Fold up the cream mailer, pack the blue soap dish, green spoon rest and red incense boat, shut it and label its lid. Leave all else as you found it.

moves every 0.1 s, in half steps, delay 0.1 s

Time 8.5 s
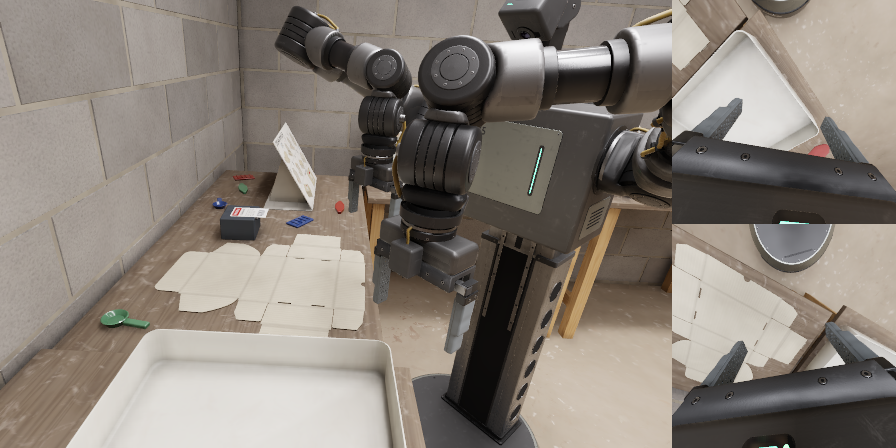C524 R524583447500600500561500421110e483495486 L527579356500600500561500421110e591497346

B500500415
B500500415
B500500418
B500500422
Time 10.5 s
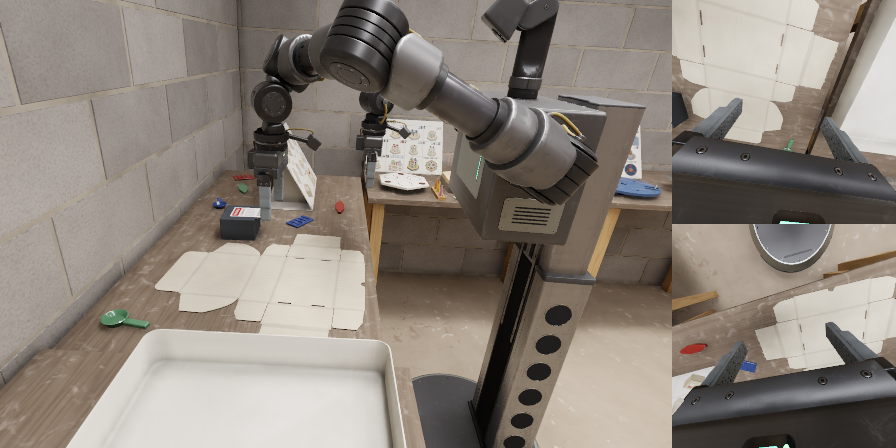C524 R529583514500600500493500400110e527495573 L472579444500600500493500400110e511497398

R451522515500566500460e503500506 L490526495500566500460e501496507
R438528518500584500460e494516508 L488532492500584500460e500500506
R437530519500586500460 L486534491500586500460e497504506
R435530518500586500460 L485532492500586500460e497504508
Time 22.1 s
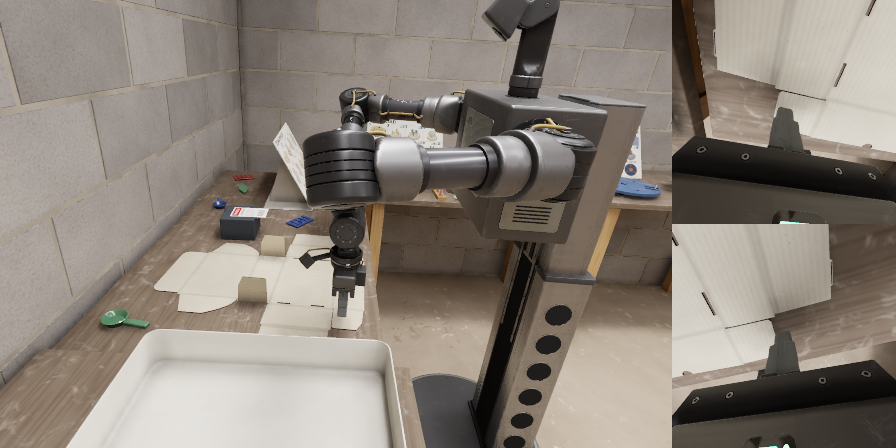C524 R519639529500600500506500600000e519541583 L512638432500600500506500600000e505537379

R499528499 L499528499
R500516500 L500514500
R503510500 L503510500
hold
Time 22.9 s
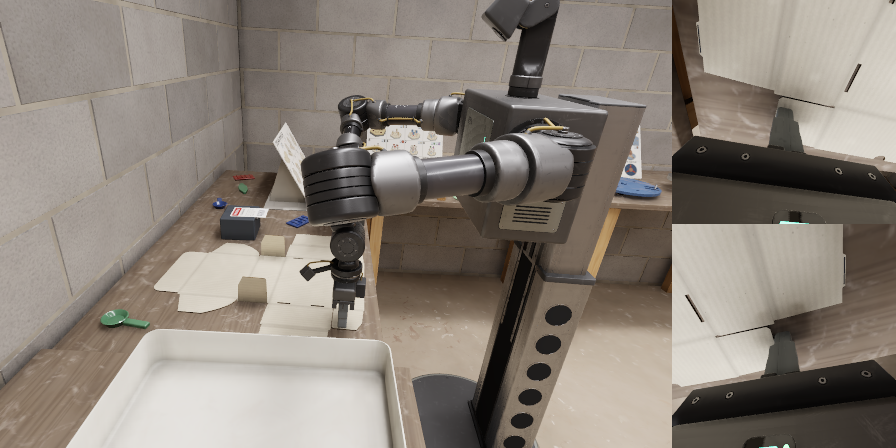C524 R518644527500600500506500600000e519548582 L512644432500600500506500600000e505544380

R497500484 L500508500
hold
R498496489
R498490486
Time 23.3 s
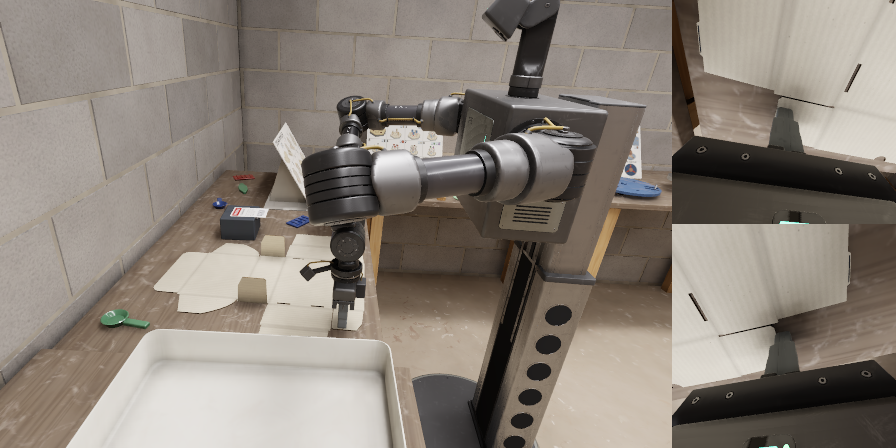C524 R518644526500600501507499600000e518548579 L512644431500600499506501600000e505544380

R498484486
R498476483
R497470481 L500508503
R495466477
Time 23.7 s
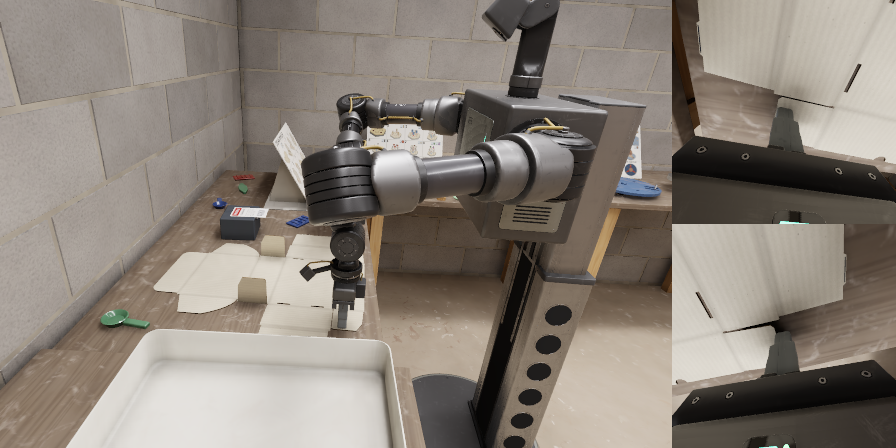C524 R518641526500600502507498600000e517546579 L512644431500600499506501600000e505544380

R497464473
R496464466 L500508506
R496466457e487470471 Le499506501
R496478445e483466454
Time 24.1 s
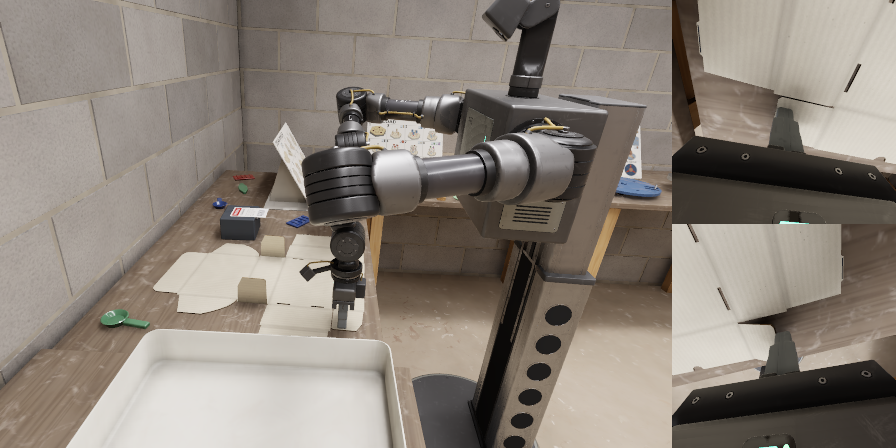C524 R518633522500600502507498600000e516540576 L512644431500600499506501600000e505544380

R493490433e480472440
R493506420492500500500e482494438
R493514423490500501500 L500506500
R494522430487500501500 L500498500
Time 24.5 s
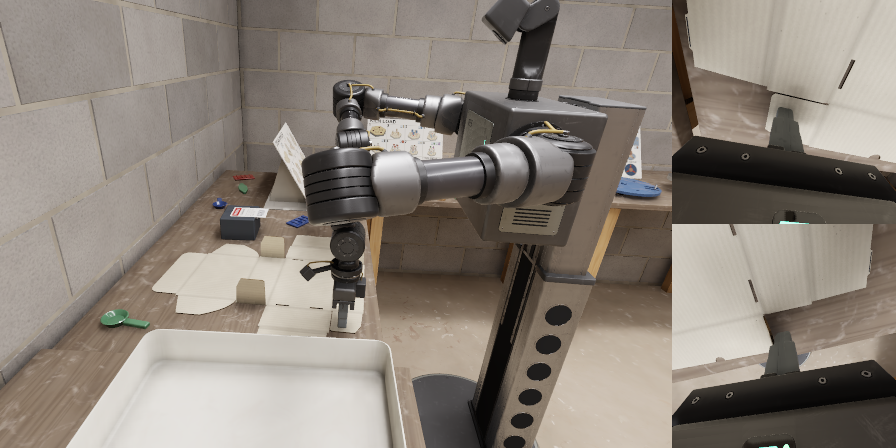C524 R517632509500600499507501600000e513535565 L512644432500600500506500600000e505544380

R496536439486500502500 L499492496
R498544453486500502500 L497490467
R499546469487500501500 L496494439
R500540482 L497504446
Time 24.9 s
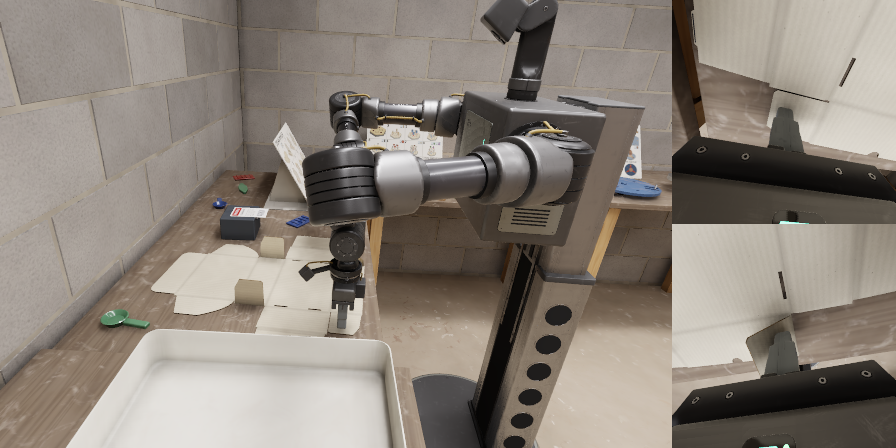C524 R516639498499599490506510599000e511542559 L512643428500600500506500600000e506543377

R500528492 L498510477
R501516499 L498512504
L499508517
L501506528
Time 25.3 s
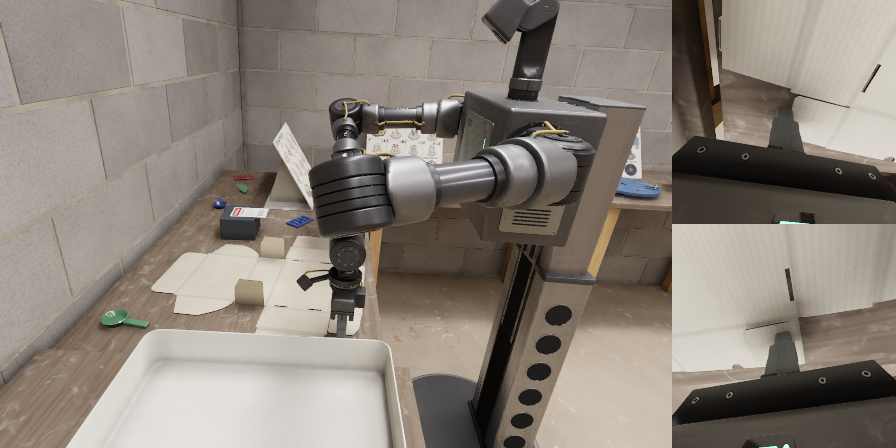C524 R516643496499599488507512599000e511548559 L512644423500600499506501600000e509543371

L503508533
L503508530
L500506518e494500514
L499504511
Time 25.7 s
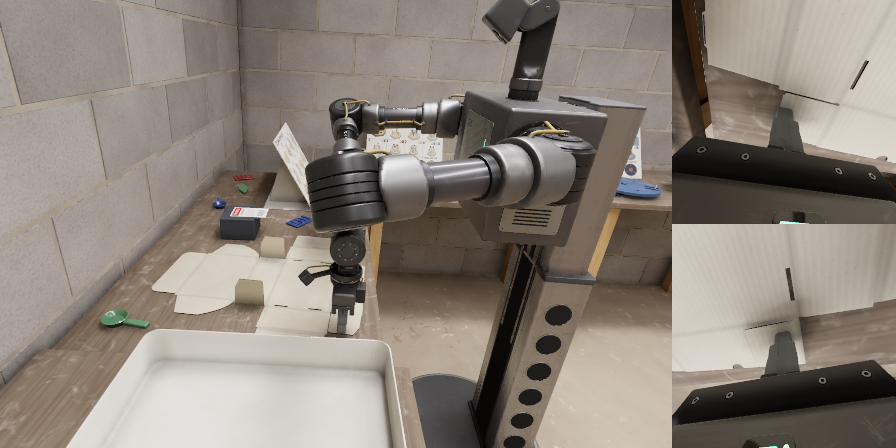C524 R517643496499599488507512599000e511548560 L512644427500600499506501600000e507544375

L500502508
L500496506
L500490506
L498480504
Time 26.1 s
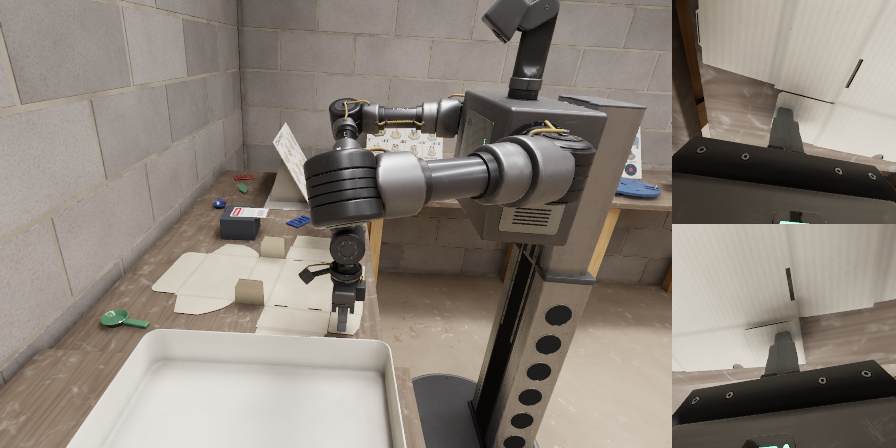C524 R517643496499599487507513599000e511548560 L512643428500600500506500600000e506543377

L500472506
L501466510
L501466516
L499464523
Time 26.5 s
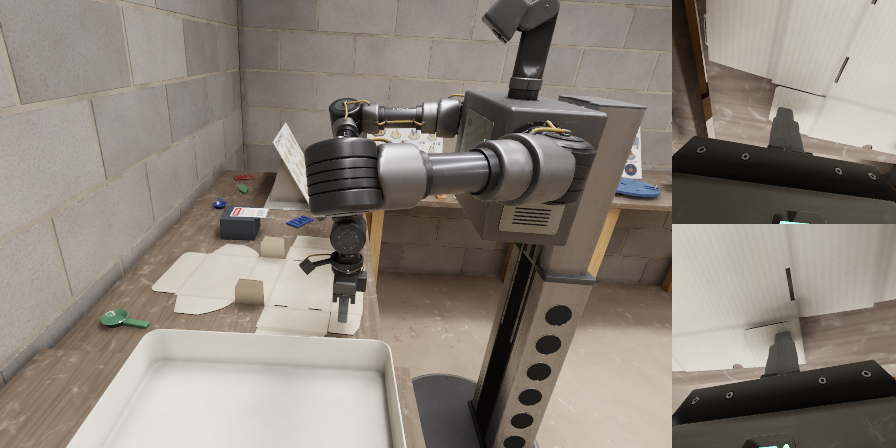C524 R517643496499599487507513599000e511548560 L512637430500600500506500600000e506539377

L500466530
L502476541
L504486553
L504498564504500499500e486496559
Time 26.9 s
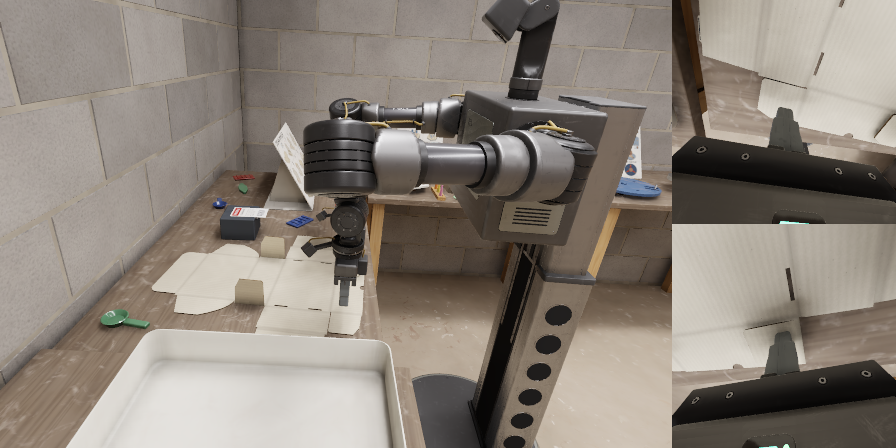C524 R517643496499599487507513599000e511548560 L513631437500600500506500600000e504534382

L502510571508500500500e487512552
L502524568511500501500e491528543
L504538561513500499500
L502544547513500499500
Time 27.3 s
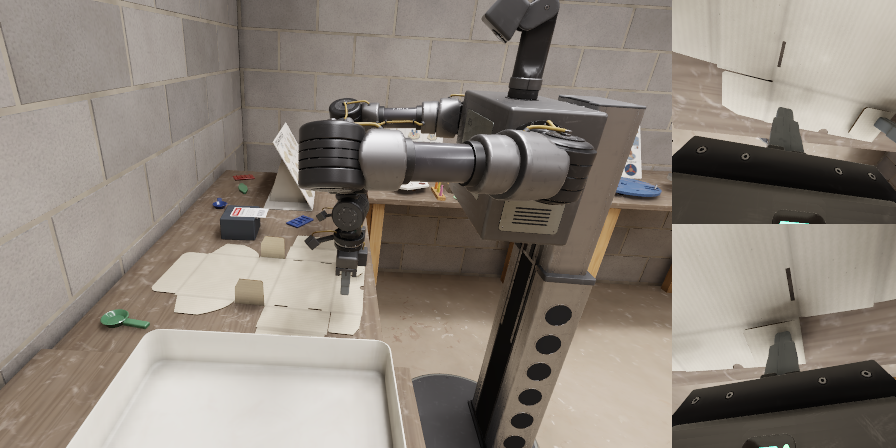C524 R517643496499599487507513599000e511548560 L514634451500600506506495600000e502537393

L501546531513500499500
L501540516
R499502501 L500524506
R498482504506500500500 L499488501497500500500
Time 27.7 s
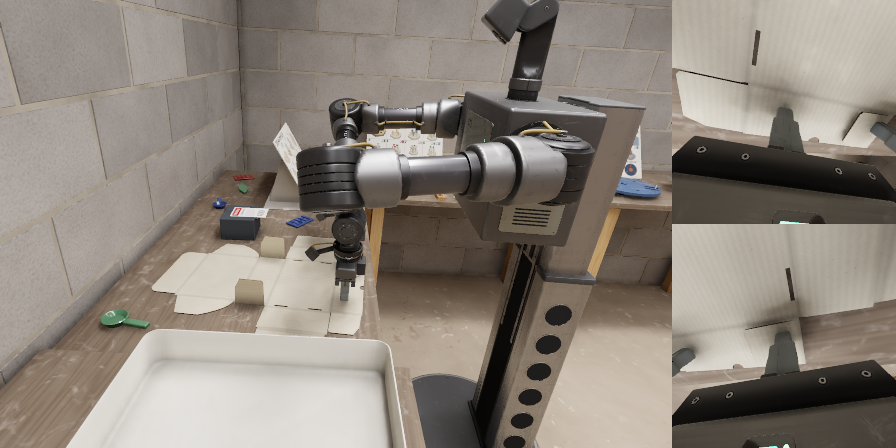C524 R517643496499599487507513599000e511548560 L514643456501599512506488599000e501546395

R500452506508500500500 L499452499493500501500
R501420507511500501500e494422478 L499420493489500502500e495464512
R497408508513500499540 L508408490487496501540e500412527
R465426494514500498540 L531424502489480499540
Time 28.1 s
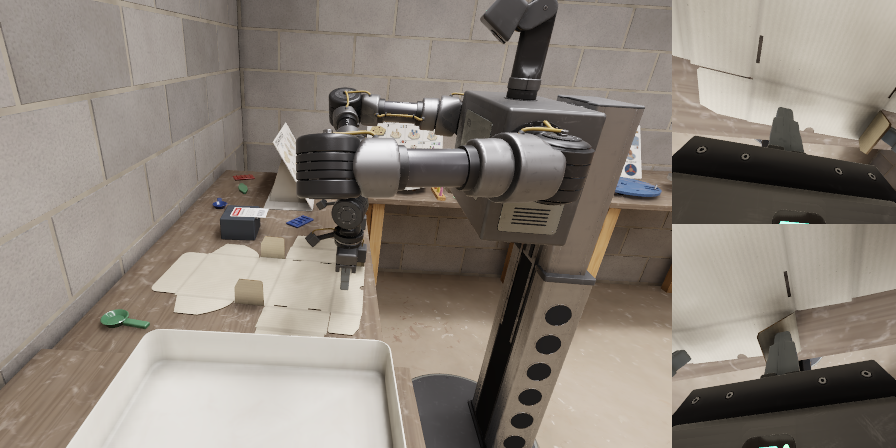C524 R516632498499600493507507600000e510540557 L514632456500600507506493600000e501541397

R432456481510500496540 L551450518490462501540
R410484481506500495540 L543484536494440500540
R402500487503500494540 L520502546500422503537
R400510491502500496539 L507512550503414503500
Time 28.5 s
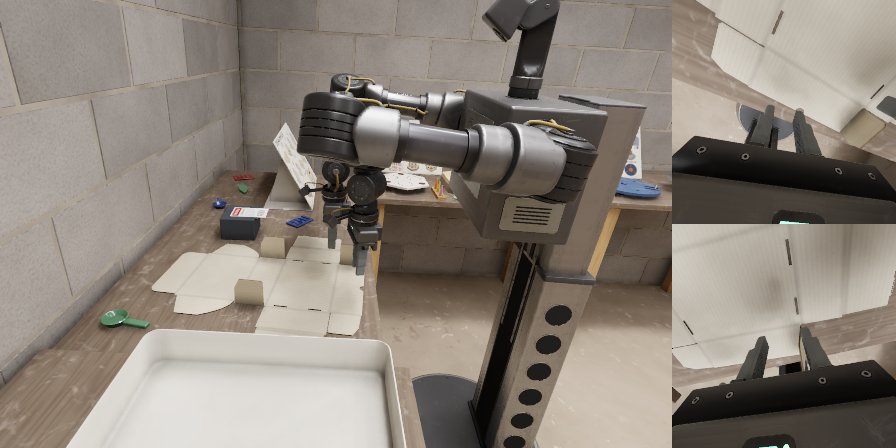C524 R503624495502600500507500600053e510529550 L522623460498600501475498597035e501529408

R403516494500500494500 L506512551504414502500e504492561
R408524494499500496500 L506512551506414503500e507486564
R418534496499500496500 L505512550504414504500e507498561
R444546497 L506512548504414504500e507516558
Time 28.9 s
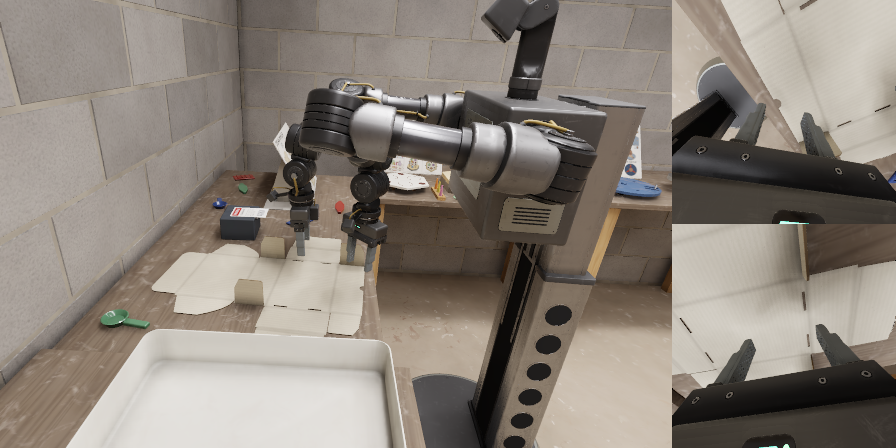C524 R483627493506600500507500600085e509532542 L523626471495600502424495565050e501528420

R472552499 L505512547503418503500e506518551
R492538500 L505514538504432502500e508520544
R499518501 L506518530503448503500
L505530517503468503500
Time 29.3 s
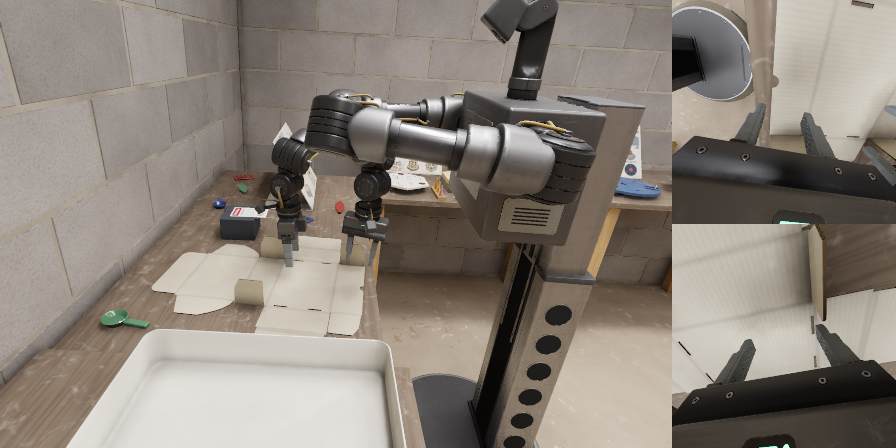C524 R477635493507600499507500600085e509539535 L524629479492600501402492517050e503532431

L502542509501484501500
L499532501
hold
L500502500
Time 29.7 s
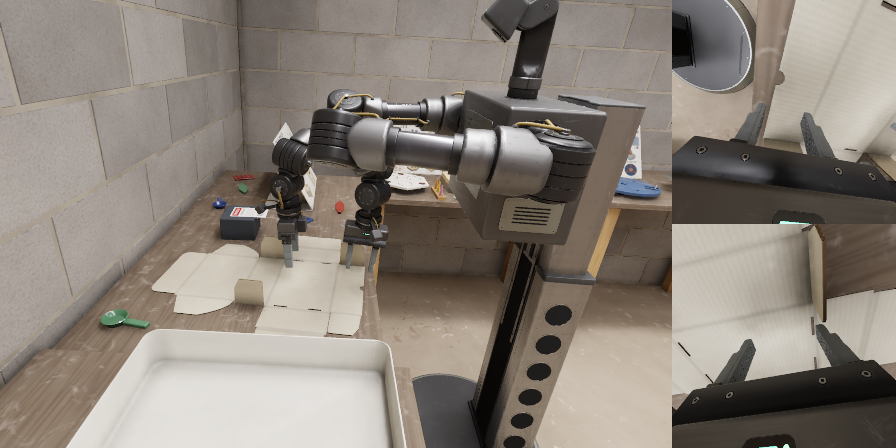C524 R477636493507600499507500600085e509539535 L524635481491600500401491506050e503538435

R501500499
hold
hold
hold
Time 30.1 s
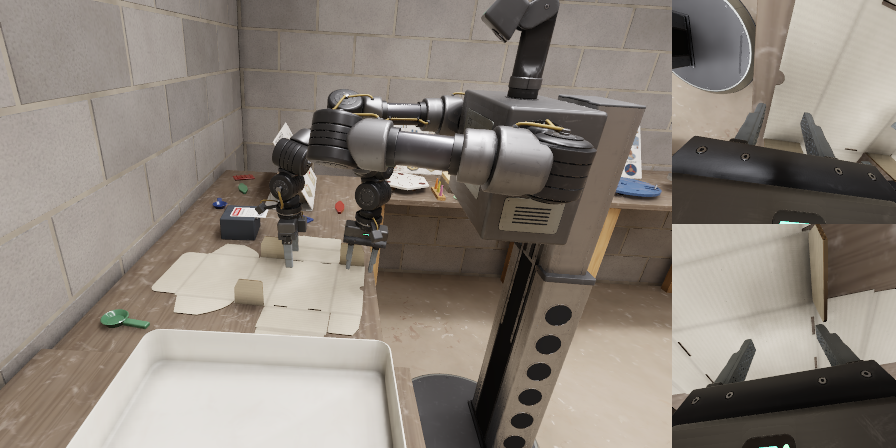C524 R478636493507600499507500600085e509540535 L524635481491600500401491506050e503538434

R498522489500502500500 L496498469499532499460
R497542479500506500500 L490494439497566497460
R497542479 L486492419496582496460
R498526489 L486494416496584496500e490480415
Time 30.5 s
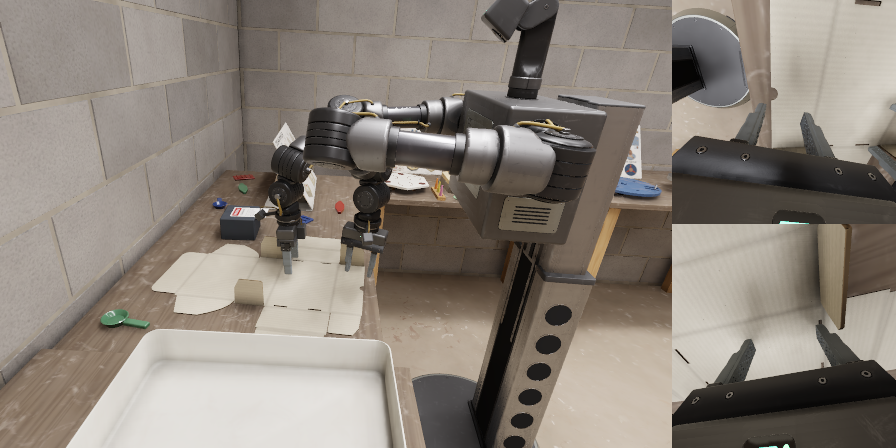C524 R477641490507600499509500600085e509543532 L523634473493600502407492535042e502537428

R499514499 L489494419496584496465e493476412
R503510503 L487492423496584498500
R501514501 L486492421496584498500
R503522500 L489496419496582496500
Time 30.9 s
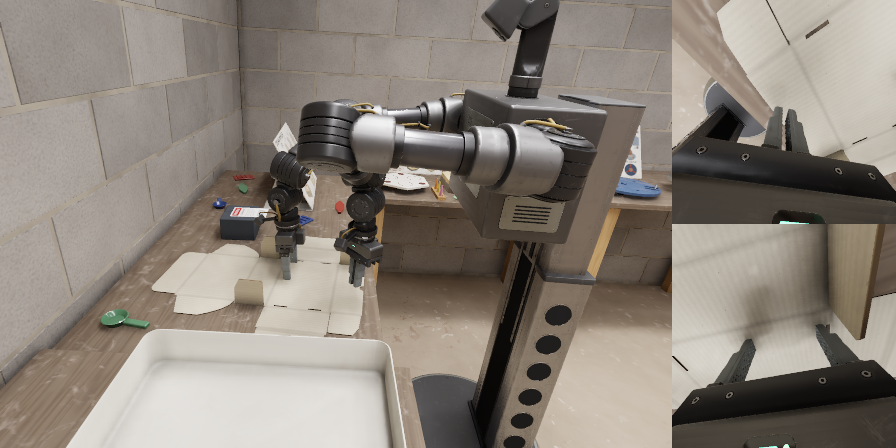C524 R477644490506600499509500600084e510546530 L520633457496600502442496582000e500533410

R503524500 L486494419496580496500
L483496421496578496500
L480502427497560497500
L475508428497542497500
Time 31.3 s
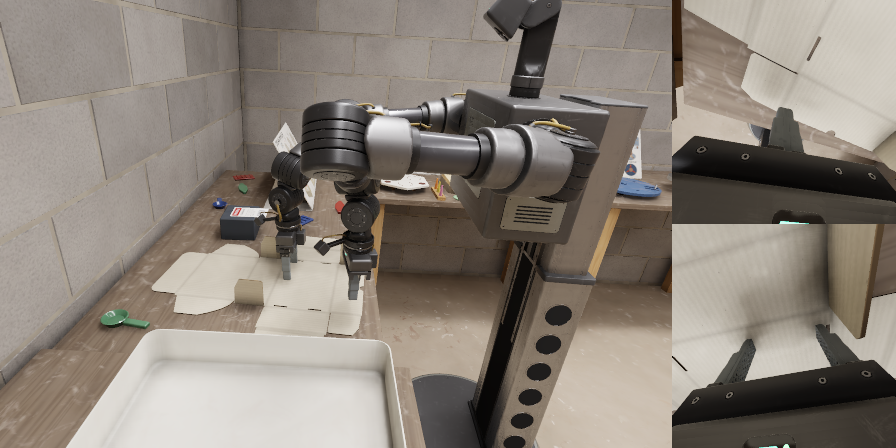C524 R477644490505600499509500600084e510546530 L518632440499600501493499600000e502531392

L466518418499524499500e525502418
L458528411499512499500
L464542427
L477552456
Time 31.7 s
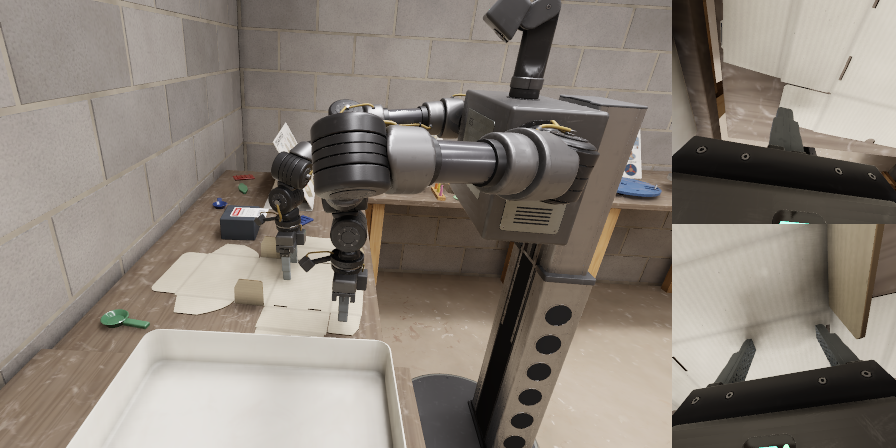C524 R477644490505600499509500600084e510546530 L511636424500600500509500600000e507532375

L490546482
L493528498
L496516501
L497510500
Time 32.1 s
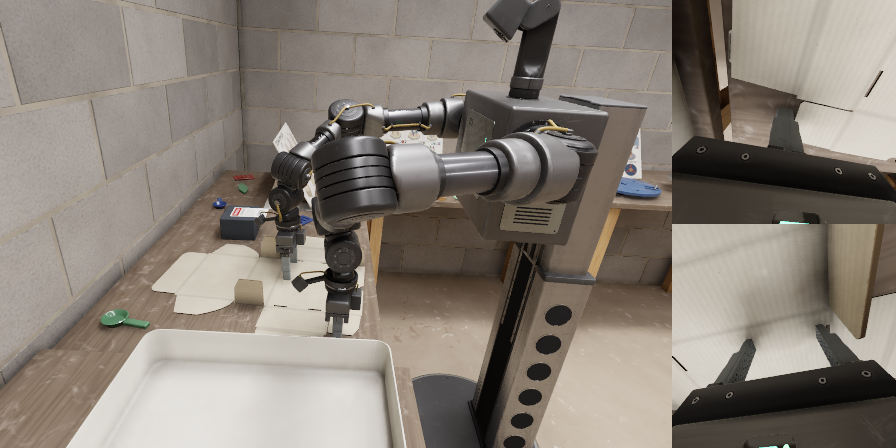C524 R477644490506600499509500600084e510546530 L509644420500600500509500600000e509538370

L497506500
hold
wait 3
L496502501
L493504501
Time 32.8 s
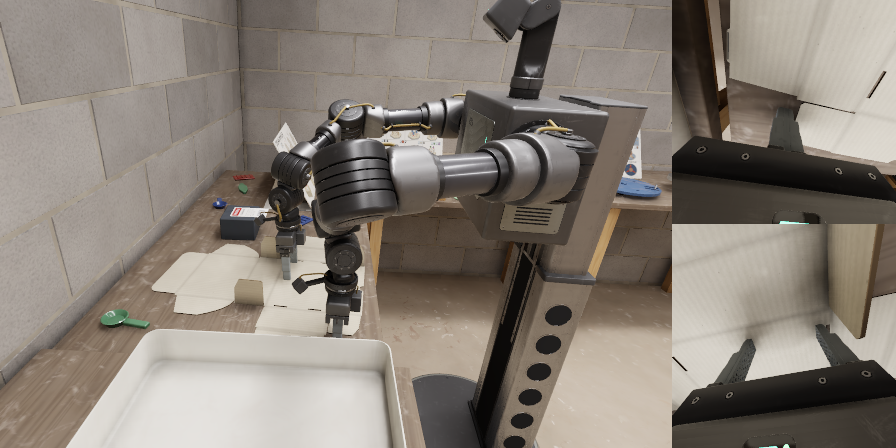C524 R477644490506600499509500600084e510546530 L510644420500600500509500600000e509539371

hold
hold
hold
L496502514
L499502525
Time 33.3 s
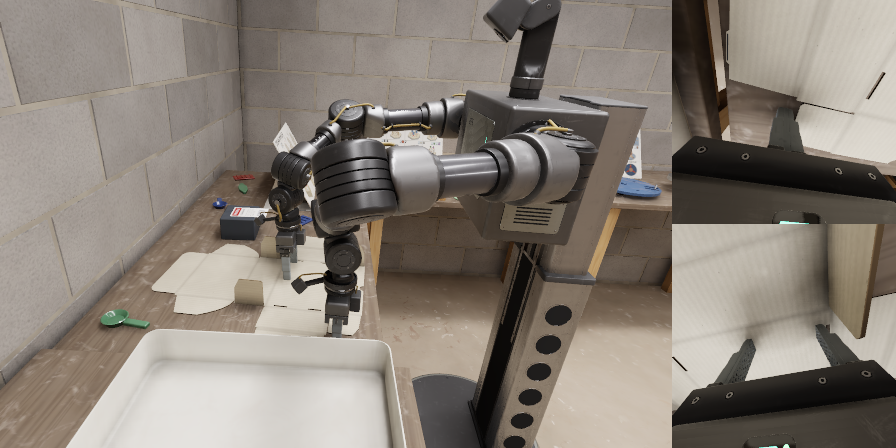C524 R477644490505600499509500600084e510546530 L509644420500600500509500600000e509539371

L497502524
L496502514
L496500514
L496498514
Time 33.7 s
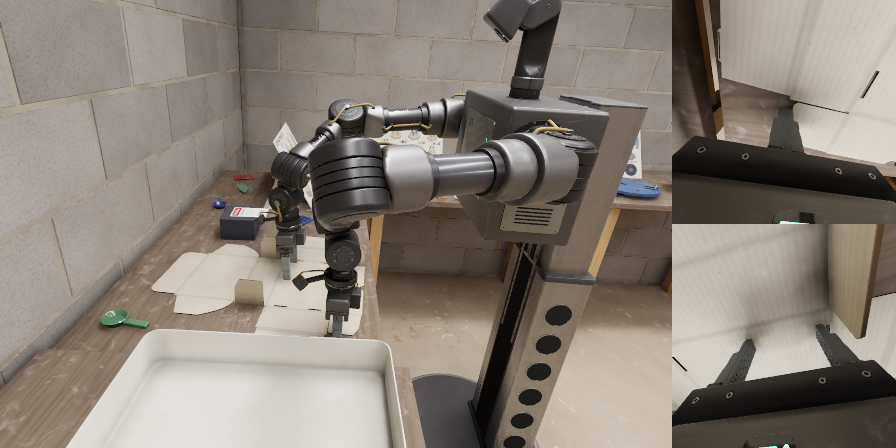C524 R477644490505600500509500600084e510546530 L509644422500600499509501600000e507540374

L495492512
L495486512
L494478514
L495472518
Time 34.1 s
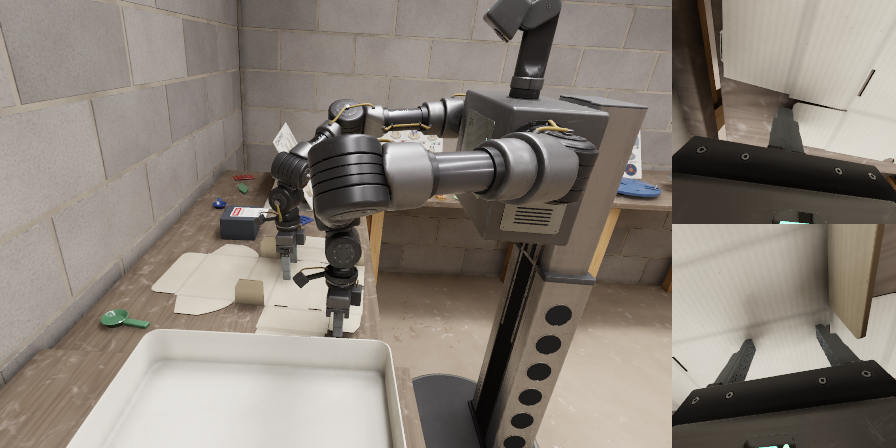C524 R477644490505600500509500600085e510546530 L510643423500600498509502600000e507538375

L495466524e498468507
L496466528e496468517
L497466535
L496468544
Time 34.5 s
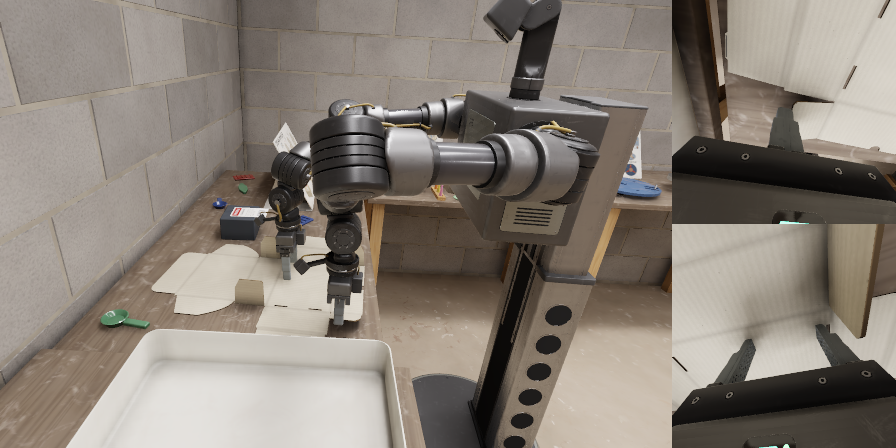C524 R477644490505600500509500600085e510546530 L510635425500600498509502600000e507533376

L497478554
L498492566
L500508581508502500500
L503516578510500499500
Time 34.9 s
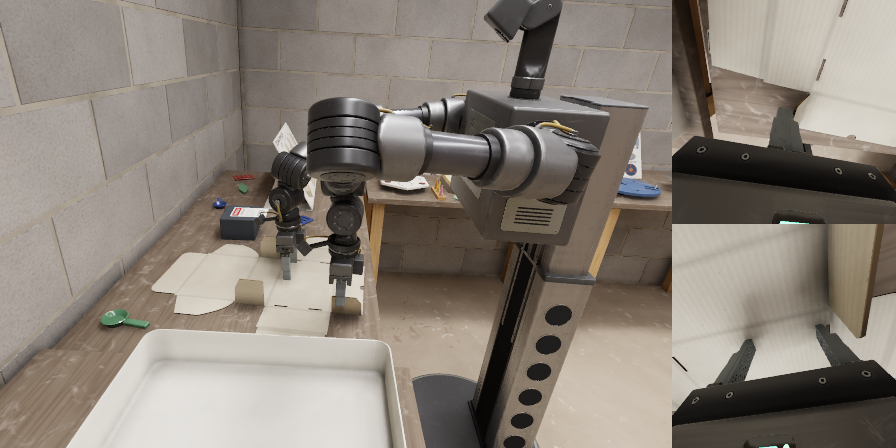C524 R477644490505600500509500600085e510546530 L510631436500600499509501600000e505528383

L504526570513500499500
R503524497 L503536560516500499500
L502548547514500498500e495544515
L498548531511500498500
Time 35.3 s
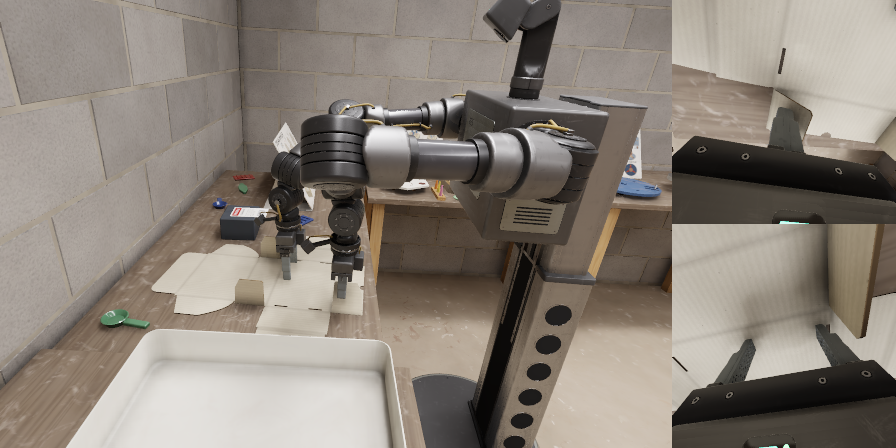C524 R477644490505600500509500600085e510546530 L512636449500600508509492599000e502535392

L498542515507500499500
L497526506503500500500
L496492498497500500500
L496458496492500500500
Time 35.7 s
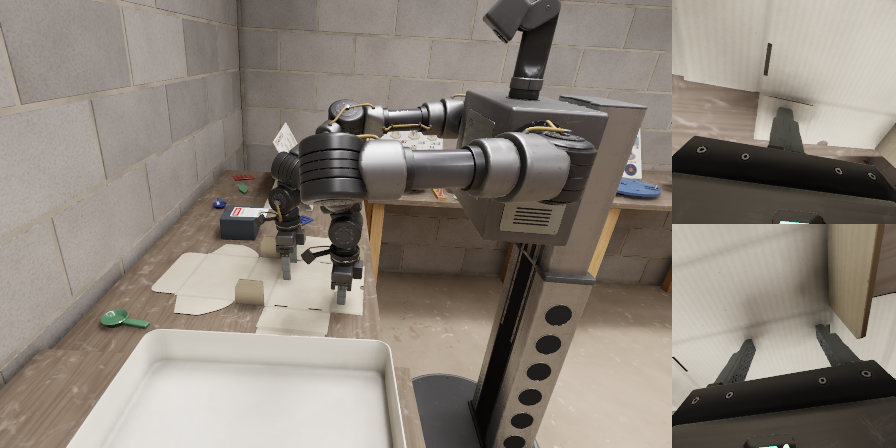C524 R477644490505600500509500600085e510546530 L512642452501599512509488599000e502542393

L496424493489500499500
L500410492487498501540
L524426503487482501540
R503524497 L549450518490460501540e500450559
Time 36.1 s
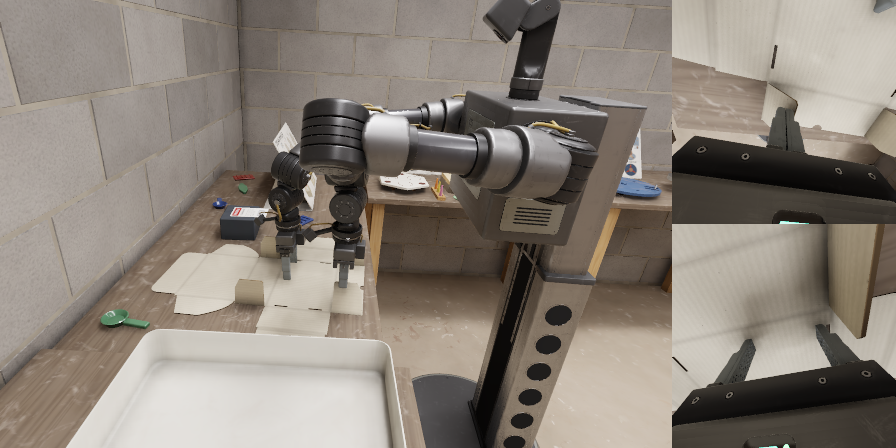C524 R477644490505600500509500600085e510546530 L513627451500600504507496600007e502530395

L542482535496438501536e497478565
L519502545501424501500
L506514548504416502500
L503516548504414502500
